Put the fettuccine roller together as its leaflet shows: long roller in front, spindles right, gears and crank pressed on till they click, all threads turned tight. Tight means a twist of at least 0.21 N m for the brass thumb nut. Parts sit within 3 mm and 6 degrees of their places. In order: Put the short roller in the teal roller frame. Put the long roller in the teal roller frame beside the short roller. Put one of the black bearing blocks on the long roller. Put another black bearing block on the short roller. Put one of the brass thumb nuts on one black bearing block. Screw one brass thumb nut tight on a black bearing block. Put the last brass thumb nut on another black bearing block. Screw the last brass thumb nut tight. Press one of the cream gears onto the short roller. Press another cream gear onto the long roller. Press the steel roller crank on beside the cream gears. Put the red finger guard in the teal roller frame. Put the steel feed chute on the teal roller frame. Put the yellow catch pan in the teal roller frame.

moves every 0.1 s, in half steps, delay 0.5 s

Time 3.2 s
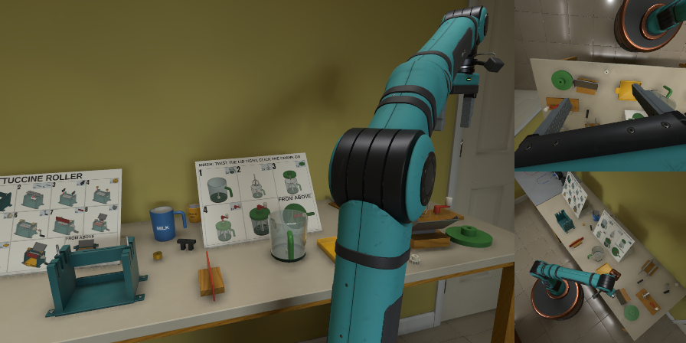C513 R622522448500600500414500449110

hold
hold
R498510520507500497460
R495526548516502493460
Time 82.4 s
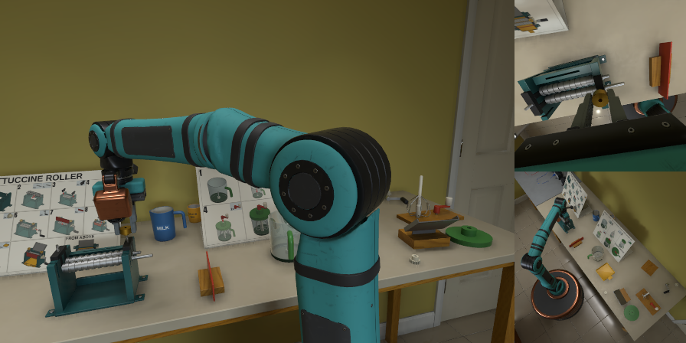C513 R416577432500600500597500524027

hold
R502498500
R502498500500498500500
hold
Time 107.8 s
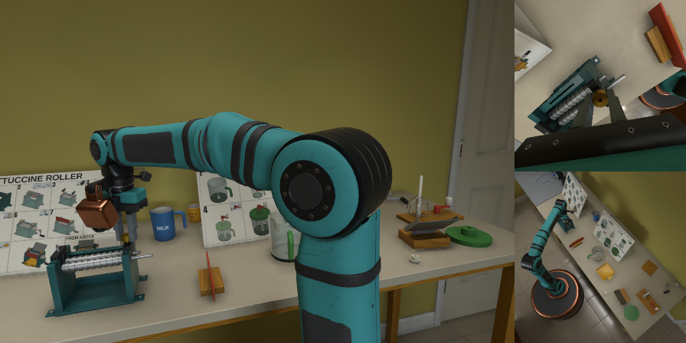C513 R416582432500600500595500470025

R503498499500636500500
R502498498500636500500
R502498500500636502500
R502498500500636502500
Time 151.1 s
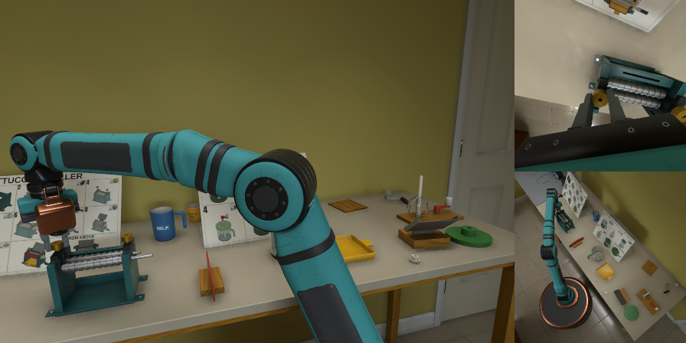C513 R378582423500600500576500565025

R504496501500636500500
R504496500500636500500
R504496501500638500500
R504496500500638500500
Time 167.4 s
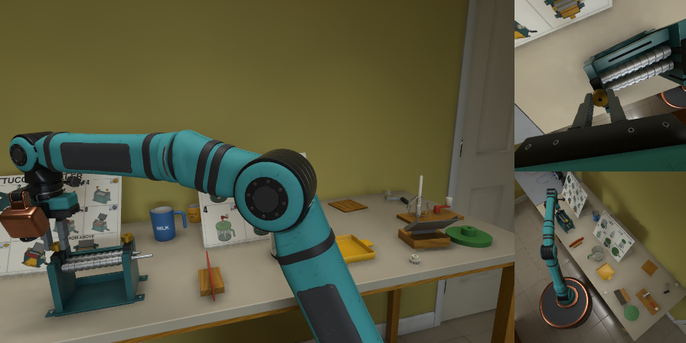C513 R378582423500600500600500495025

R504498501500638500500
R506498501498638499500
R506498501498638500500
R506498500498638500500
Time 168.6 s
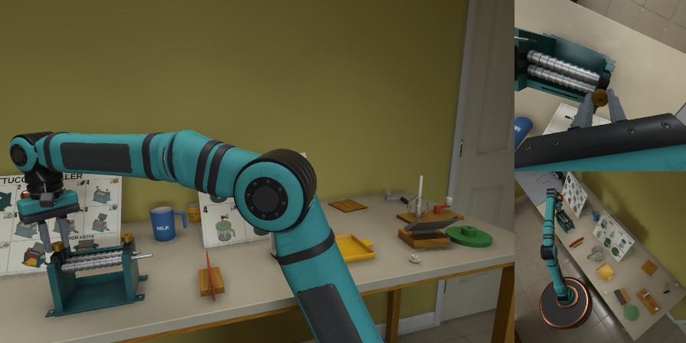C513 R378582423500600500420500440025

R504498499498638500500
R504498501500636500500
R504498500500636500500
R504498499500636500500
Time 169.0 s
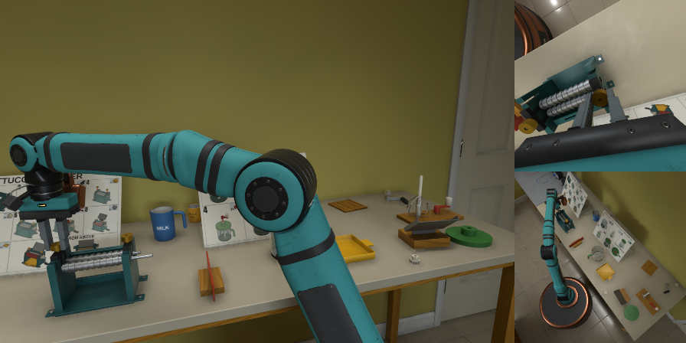C513 R378582423500600500401500515025

R504498501500638500500
R504498500500614500500
R504498501498572500500
hold
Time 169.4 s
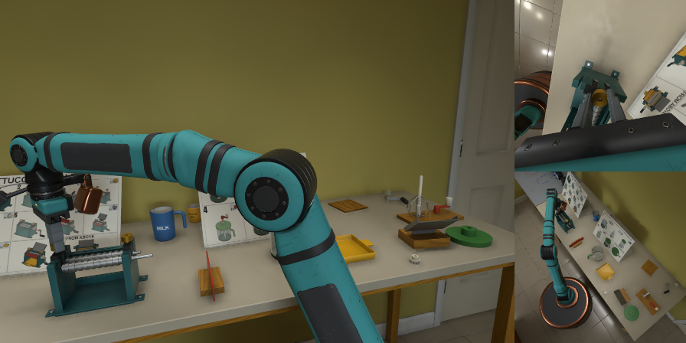C513 R378582423500600500433500574025

hold
hold
hold
R504498500500500500510
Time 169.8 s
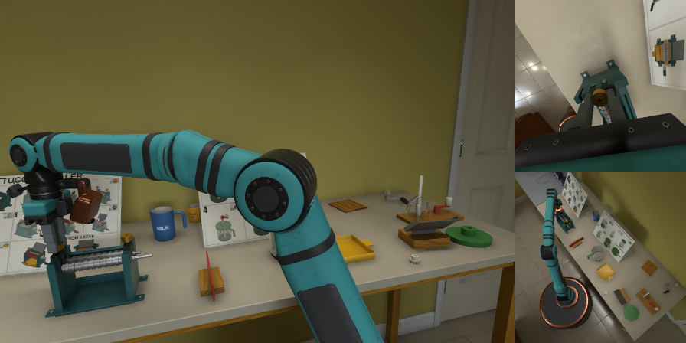C513 R378582423500600500500500600025

R504498500500500500508
hold
hold
hold
hold
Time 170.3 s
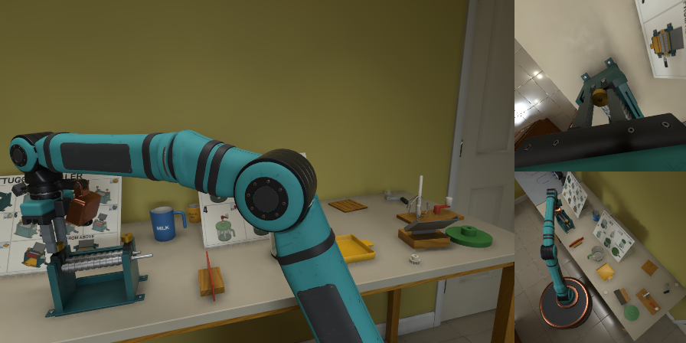C513 R378582423500600500507500600025

R502496500500478500500
R502496500500436500500
R502496500500396500500
R502496498500372502500
R502496498500366502500
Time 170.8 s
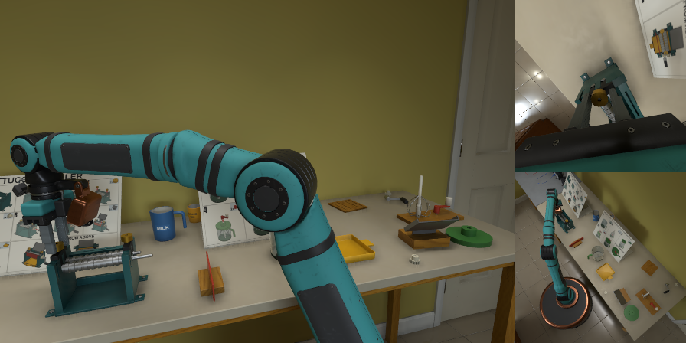C513 R378582423500600500507500600033

R503496499500364500500
R503498499500364500500
R503498500501364501500
R504498499501364502500
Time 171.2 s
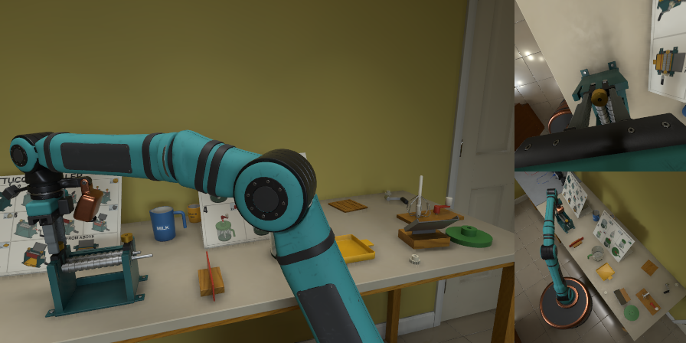C513 R378582423500600500461500592033

R504496499501364502500
R504496499500364500500
R502496498500366500500
R502496500500366500500
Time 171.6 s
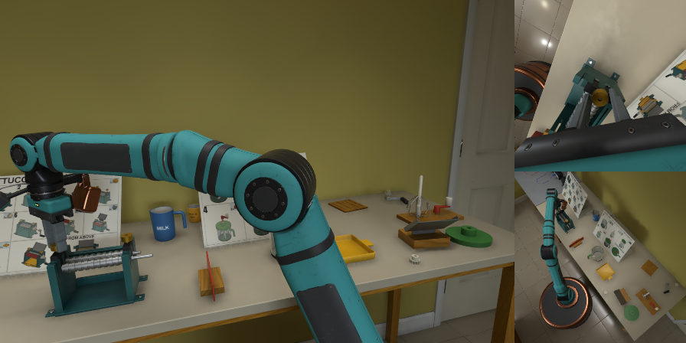C513 R378582423500600499411501546033

R503496499499366502500
R503498499501364503500
R504498499500364503500
R504496499501364502500
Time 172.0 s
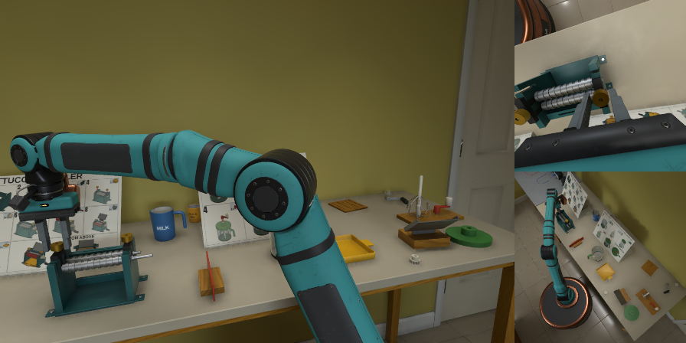C513 R378582423500600500408500461033

R504496499500364500500
R502496500500364500500
R502496500500366500500
R502496500500366500500
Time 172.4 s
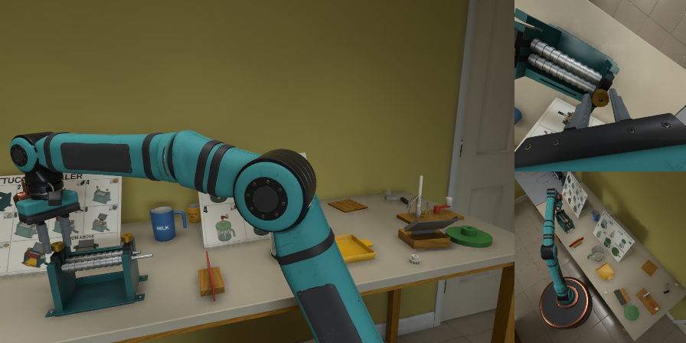C513 R378582423500600500454500411033

R503496499500366500500
R503498499500364500500
R503498500500364500500
R503498501500364500500
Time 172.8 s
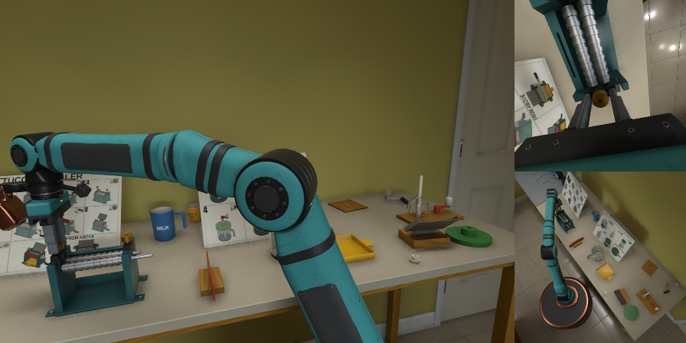C513 R378582423500600500539500408033

R504496499500364500500
R504496499500364500500
R502496498500364500500
R502496498500388500500
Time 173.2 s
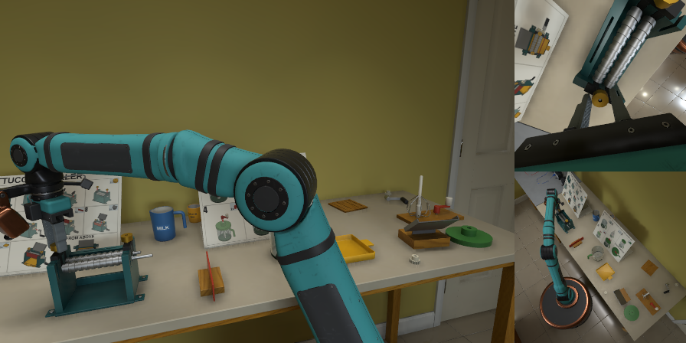C513 R378582423500600500589500454033

R503496499500430500500
hold
hold
hold
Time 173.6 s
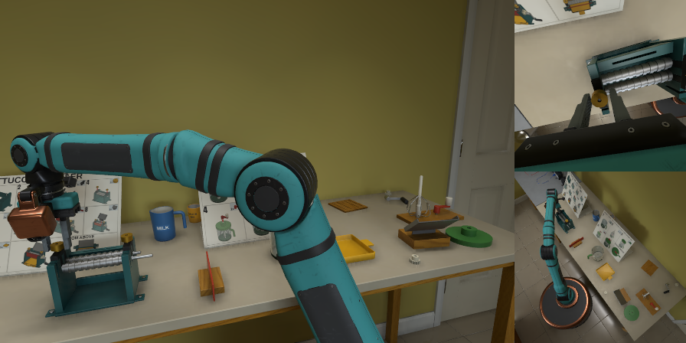C513 R379582423500600500592500539033

R503498500500502500467
hold
hold
R504498501500500500500
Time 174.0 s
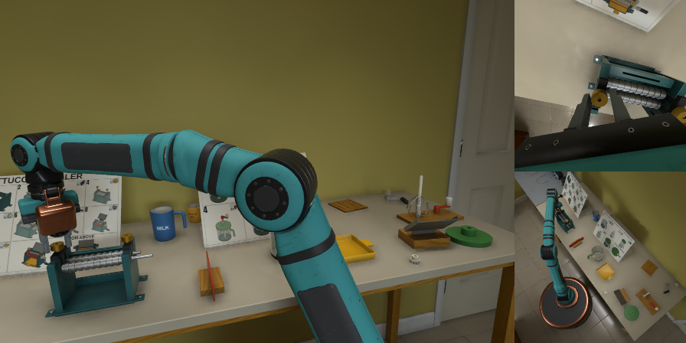C513 R379582423500600500576500566033

R504498501500508500500
R504498501500546500500
R504498501500590500500
R504498501500626500500
R504498500500640500500
R504498501500644500500
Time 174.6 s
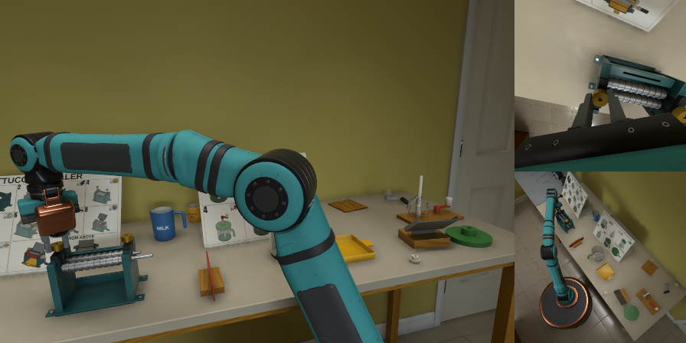C513 R378582423500600500576500565025

R504498500500646500500
R504498502500646500500
R504498501500646500500
R505498502500644500500
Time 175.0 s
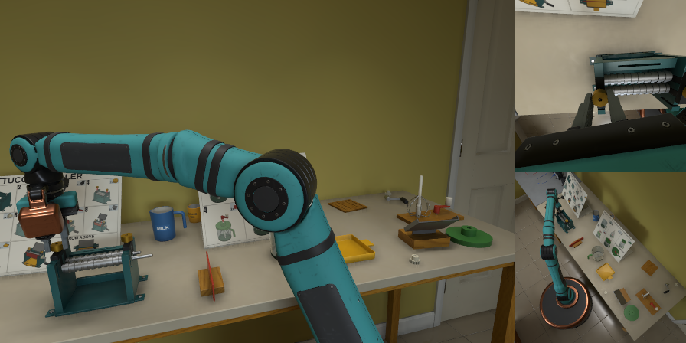C513 R378582423500600500598500521025

R506498500500644500500
R504498501500644500500
R506498501498646499500
R506498501498646500500
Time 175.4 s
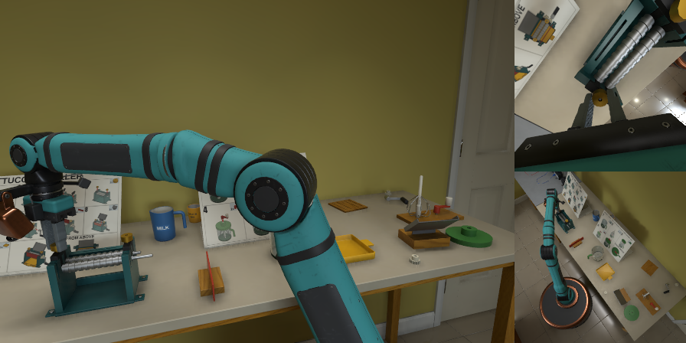C513 R378582423500600500587500451025

R506498500498646500500
R506498501500644500500
R504498500500644500500
R504498499500644500500
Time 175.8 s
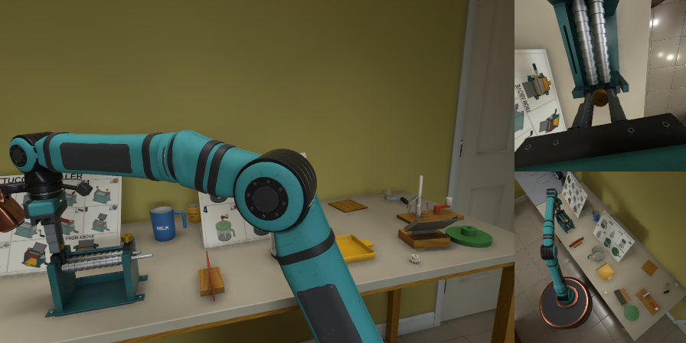C513 R378582423500600500523500403025

R506498500500646500500
R504498500500646500500
R504498500498638499500
R504498501498600500500
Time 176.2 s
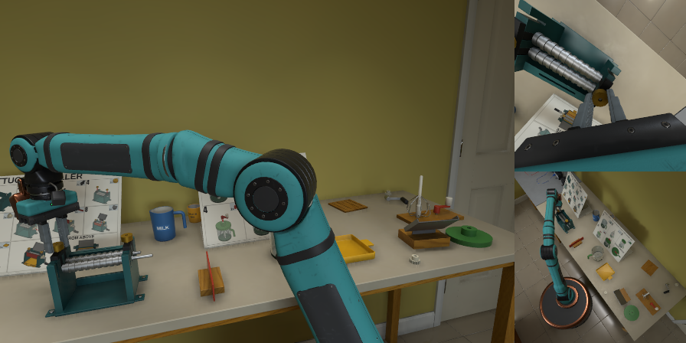C513 R378582423500600500435500424025

R504498500500556500500
hold
R504498499500510500500
hold
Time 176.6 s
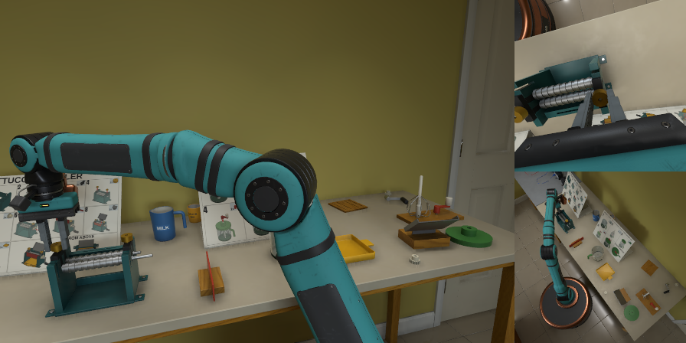C513 R378582423500600500401500486025

hold
hold
R504498499500504500510
hold
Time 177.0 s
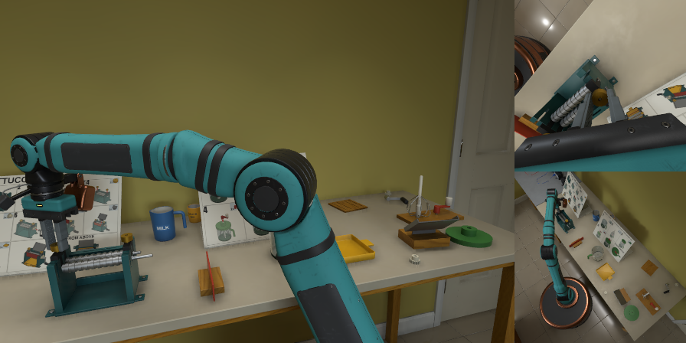C513 R378582423500600500404500527026

hold
hold
R504482499500502500500
R504460499
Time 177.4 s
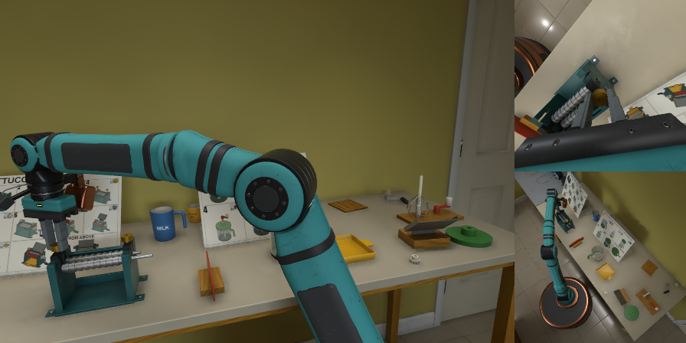C513 R378583423500600500404500528034

R504440499
R502434499
R502444499
hold
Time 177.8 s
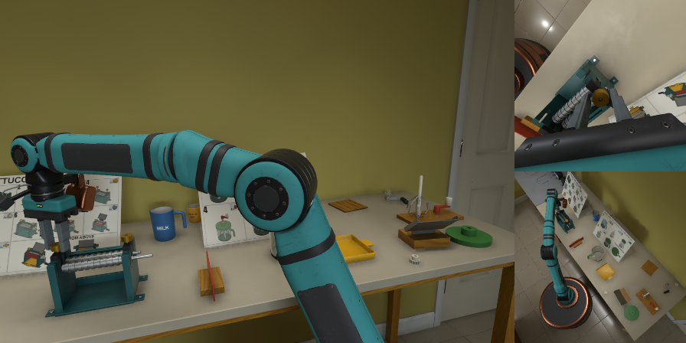C513 R378583423500600500404500529036

hold
hold
hold
R526492517506500505503
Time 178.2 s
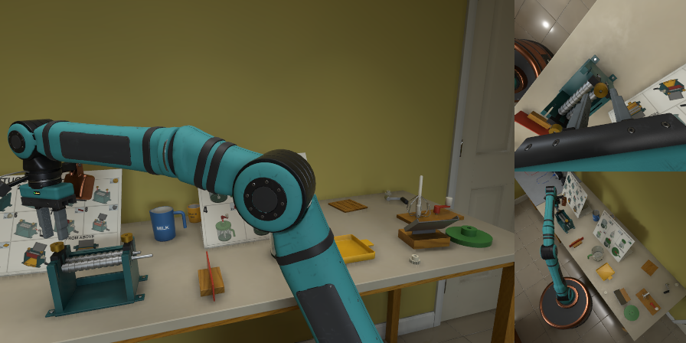C513 R378574423500600500404500530036

R550486535511500509500
R583478558519500513500
R603472571524500518500
R613474580527500519500
R617472581527500521500
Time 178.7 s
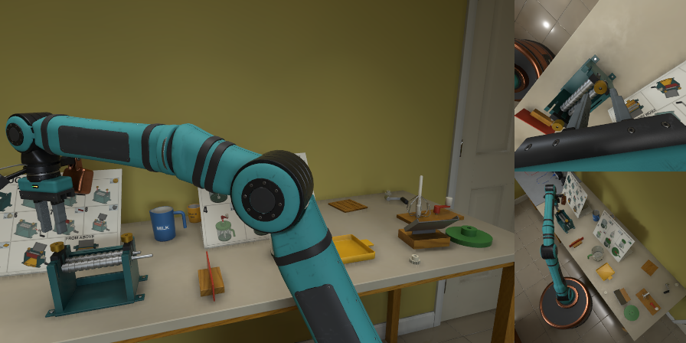C513 R378571423500600500404500530036

R619472583527500521500
R619470583529500521500
R620470584528500519500
R619470582528500519500
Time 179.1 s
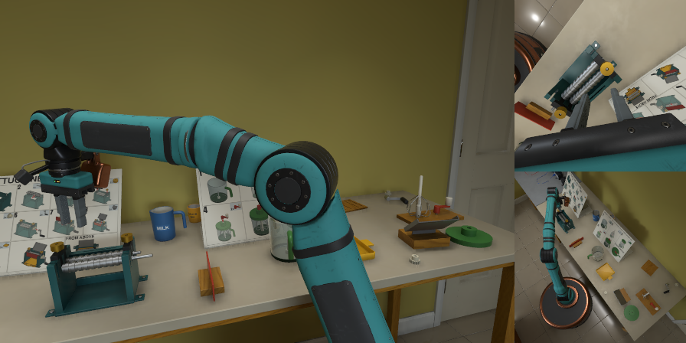C513 R389569431494600508405492529039

R618470583528500519500
R620468584530500519500
R618468584530500519500
R620468582529500520500
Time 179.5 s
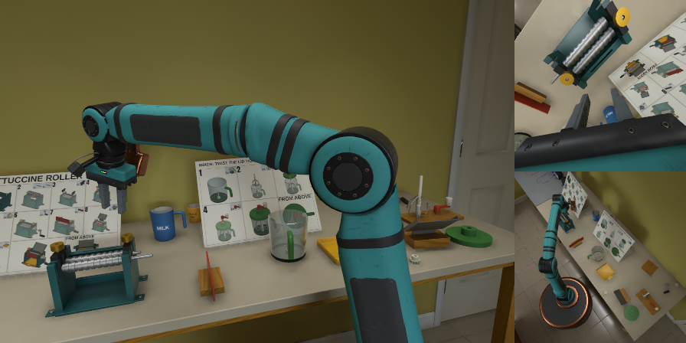C513 R408565444482596523407476527039

R621470582529500520500
R621470583528500519500
R621472583525502516500
R621474583524502510500
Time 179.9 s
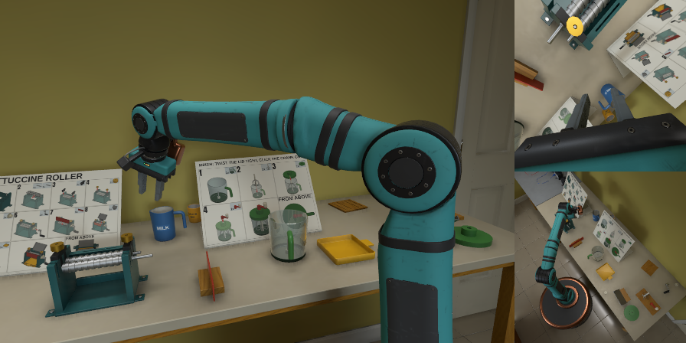C513 R427561458472589537410462522039

R623478581521504507500
R624482580520504501500
R626484580518504498500
R625488582516506494500
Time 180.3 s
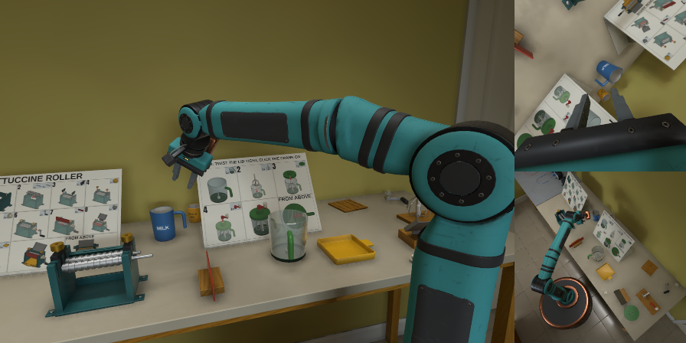C513 R447556472462578550415449514039

R626490581513506489500
R627492582511508485500
R629494580511508483500
R630498581509510483500
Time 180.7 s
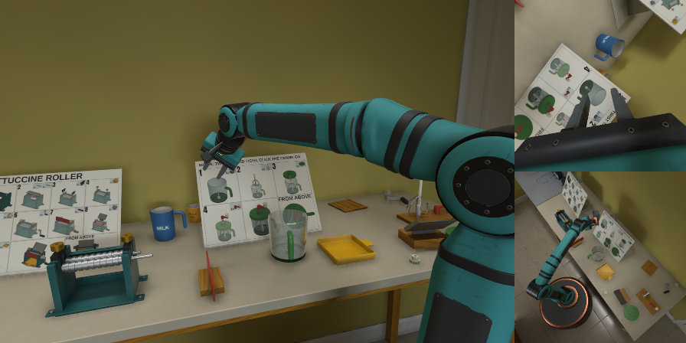C513 R467552486459569559418444508039

R631498580509510481500
R629498580509510481500
R627498581508508479500
R630496581508508481500
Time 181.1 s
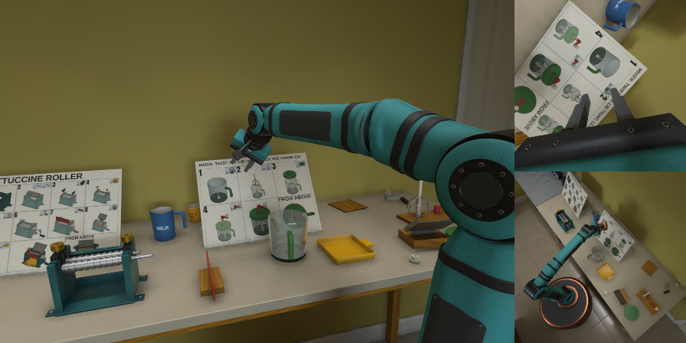C513 R487551499463566566415447506039

R630496580508510479500
R630498580508510481500
R629498579508510481500
R628500580508508481500
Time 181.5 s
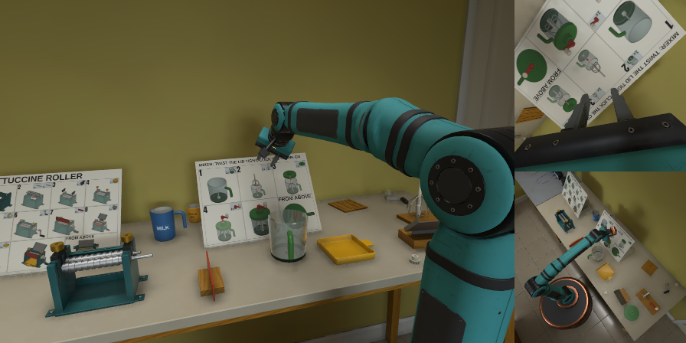C513 R508551513473566570411455508039

R628504579508508481500
R627510579506508483500
R627516578506508483500
R626524578506508485500
